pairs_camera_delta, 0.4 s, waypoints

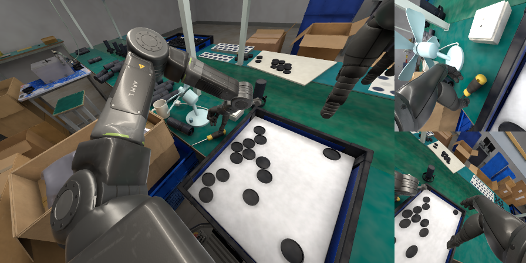R 233 -67 216, 13 65 75, 69 -60 41, 96, tips 15 -12 123, 21 106 124, 4 106 125, -13 107 122, -28 104 102. L 92 -21 630, -18 82 55, 33 58 -75, 50, tips 15 -14 124, 23 -79 126, 6 -79 125, -10 -40 66, -21 -39 60. Camera 542, -13 -65 -75

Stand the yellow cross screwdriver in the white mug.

R: position x=+0 y=+0 z=+0 rotation rx=+0.1 ry=+0.0 rz=+0.0 | L: position x=+0 y=+7 z=+8 grip=-5 thumb thumb_x=+0 thumb_y=-6 thumb_z=+0 index index_x=+0 index_y=+2 index_z=-1 middle middle_x=+0 middle_y=+3 middle_z=+0 ring ring_x=+0 ring_y=+0 ring_z=+0 little little_x=+1 little_y=+1 little_z=+0
